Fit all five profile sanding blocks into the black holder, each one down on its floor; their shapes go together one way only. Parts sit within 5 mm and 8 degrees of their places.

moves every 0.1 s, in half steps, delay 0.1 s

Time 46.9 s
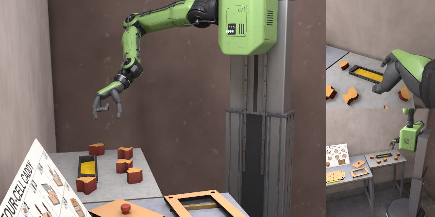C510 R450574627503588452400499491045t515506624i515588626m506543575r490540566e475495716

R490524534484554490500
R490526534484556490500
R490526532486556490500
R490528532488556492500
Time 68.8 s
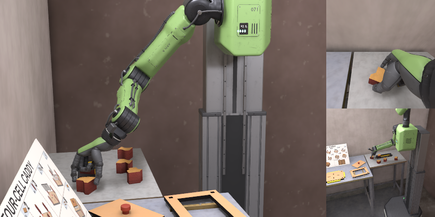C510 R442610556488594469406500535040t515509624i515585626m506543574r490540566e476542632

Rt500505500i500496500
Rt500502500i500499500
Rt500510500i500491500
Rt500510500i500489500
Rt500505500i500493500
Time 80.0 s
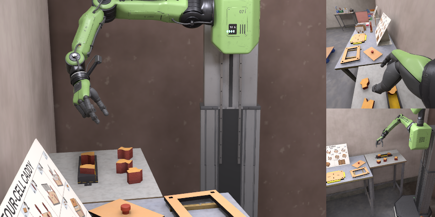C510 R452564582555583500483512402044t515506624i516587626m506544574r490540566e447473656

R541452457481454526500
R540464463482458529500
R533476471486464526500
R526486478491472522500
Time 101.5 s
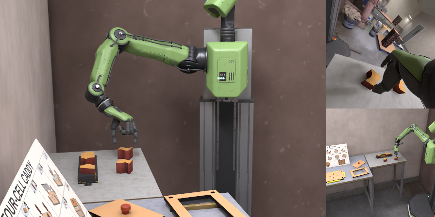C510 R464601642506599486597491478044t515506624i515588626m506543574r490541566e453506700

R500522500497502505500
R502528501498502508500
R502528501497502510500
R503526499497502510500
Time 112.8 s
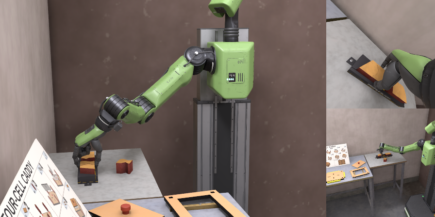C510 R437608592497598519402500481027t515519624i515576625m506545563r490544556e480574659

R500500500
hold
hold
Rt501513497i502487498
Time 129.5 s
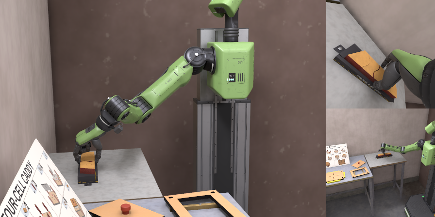C510 R435608601493595530402498481027t516518624i516575625m506545563r490543556e477576664

R500500500500500500500
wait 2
Rt500509499i500491499
Rt501500500i500499500
Rt500498500i500501500
Rt500497500i500503500
Rt500497500i500503500
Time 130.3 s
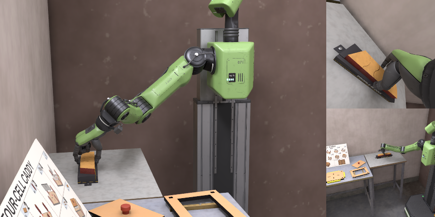C510 R435608601493595530402499481030t516516624i515577625m506545563r490543556e477576664

Rt500495500i500505500m500499503r500499502
Rt500496500m500499507r500499505
Rm500498508r500499505
Rm500499507r500499506
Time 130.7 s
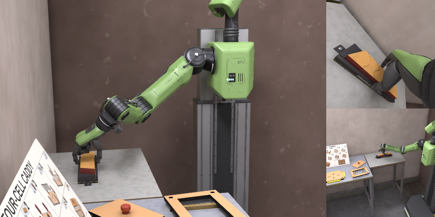C510 R435608601493595530402498481037t516511624i515582625m506544568r490542559e477576664

Rr500499505
R501494501t500495500i500505500m500500503r500499504
R501484501r500499502
R501466501498496506500t499496500
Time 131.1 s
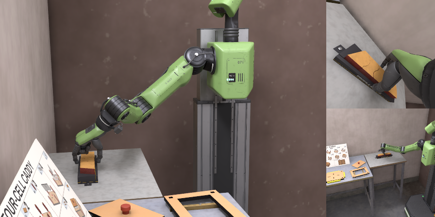C510 R435608601493595530402498481040t516508624i515585626m506543574r490541565e477576664

R503444503497486513500
R509430508498478520500
R512424513500474521500
R519432517504474522500
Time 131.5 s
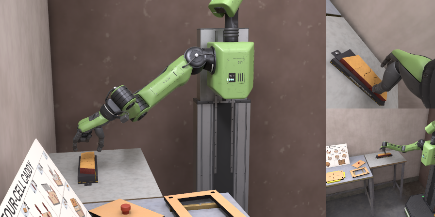C510 R436596602479594527405488470044t515506624i515587625m506543574r490540566e473574667

R527446521507472522500
R531462522510474519500
R530476521509478514500
R522488517508484509500
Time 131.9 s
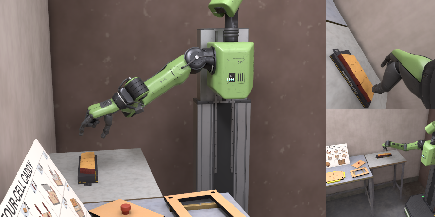C510 R441584607459588525417475450044t515506624i515587625m506543574r490540566e466571676

R515494510506490505500
R509496505503496503500
hold
R500500500
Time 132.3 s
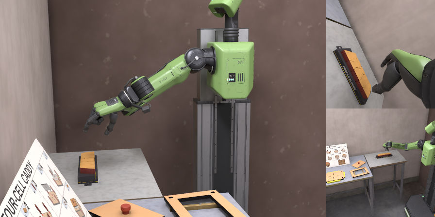C510 R443583609455586525420474446044t515506624i515587625m506543574r490540566e466570678

R500500500500500500500
hold
hold
hold
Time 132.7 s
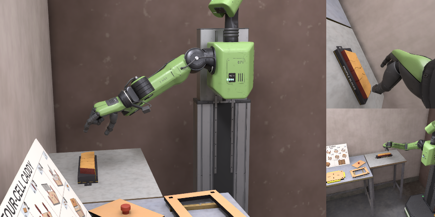C510 R443583609455586525420474446044t515506624i515587625m506543574r490540566e466570678

hold
hold
hold
hold
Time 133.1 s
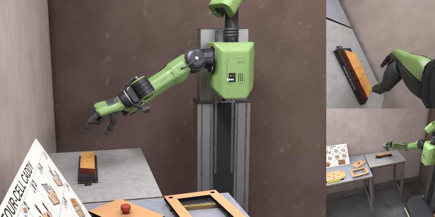C510 R443583609455586525420474446044t515506624i515587625m506543574r490540566e466570678

done
